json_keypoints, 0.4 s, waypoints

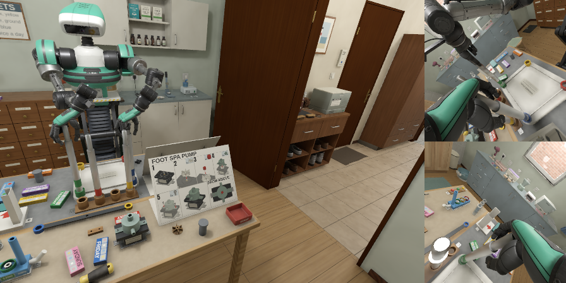R 567 -140 321, 1 -1 -100, 24 -97 1, 40, tips 15 20 124, 24 74 125, 7 75 125, -10 40 66, -22 39 59. L 567 103 320, 0 0 -100, 12 99 0, 40, tips 15 -19 124, 24 -74 125, 6 -74 125, -10 -40 65, -22 -39 58. Base. Camera 1572 -29 772, -77 46 -44, 48 87 8
{"right": {"points": [565.4, -138.8, 440.7, 559.5, -110.8, 320.4, 574.1, -168.9, 321.1], "thumb": [15.2, 19.6, 123.9], "index": [23.6, 74.3, 125.3], "middle": [6.5, 74.6, 125.5], "ring": [-10.1, 40.1, 65.8], "little": [-21.8, 39.0, 59.3]}, "left": {"points": [567.5, 103.0, 439.8, 570.9, 133.1, 319.9, 563.5, 73.6, 319.7], "thumb": [15.2, -19.2, 124.4], "index": [23.5, -74.2, 125.4], "middle": [6.0, -74.3, 125.2], "ring": [-9.9, -40.1, 65.1], "little": [-21.7, -39.2, 58.3]}, "base": [0.0, 0.0, 0.000]}

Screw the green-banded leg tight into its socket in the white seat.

{"right": {"points": [566.7, -140.9, 440.8, 542.0, -125.8, 320.5, 593.1, -157.4, 321.1], "thumb": [15.2, 19.7, 123.9], "index": [23.7, 75.0, 125.3], "middle": [6.5, 75.1, 125.2], "ring": [-10.1, 40.1, 66.3], "little": [-21.6, 39.3, 59.5]}, "left": {"points": [567.4, 103.2, 440.9, 549.5, 127.3, 320.9, 584.9, 79.0, 320.9], "thumb": [15.0, -19.0, 124.5], "index": [23.5, -74.3, 125.3], "middle": [6.0, -74.1, 125.2], "ring": [-10.0, -39.8, 65.5], "little": [-21.5, -39.4, 58.3]}, "base": [-0.5, 0.8, 0.000]}
